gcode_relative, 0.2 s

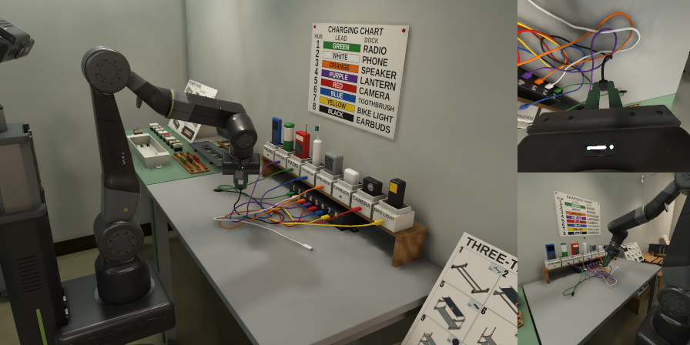R 444 32 119, 19 43 -88, -91 41 0, 15. Base. Camera -68 -1038 610, 44 82 -36, 88 -47 1

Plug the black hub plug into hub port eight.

G91 G1 X15.2 Y-36.6 Z3.4 A0.2 B-0.2 C-11.9 S0.0
